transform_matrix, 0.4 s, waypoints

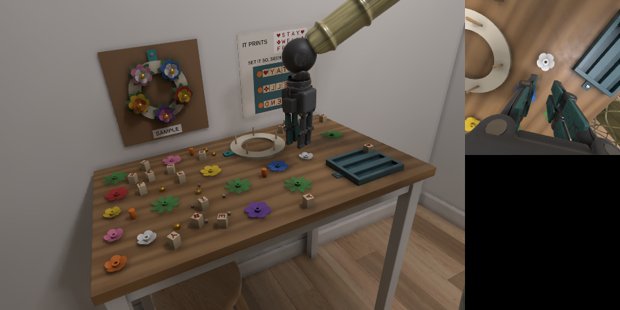R 694 -157 866, -1 0 -100, -99 -15 1, 28. Base. Camera 123 391 1235, 77 -44 -46, -53 -84 -9
matrix: 0.150 -0.989 -0.006 0.694 -0.989 -0.150 -0.004 -0.157 0.004 0.007 -1.000 0.866; gripper: 0.028
base: 0.000 0.000 0.000

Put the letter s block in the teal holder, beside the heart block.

matrix: 0.492 -0.871 0.000 0.777 -0.871 -0.492 -0.001 -0.010 0.000 0.000 -1.000 0.866
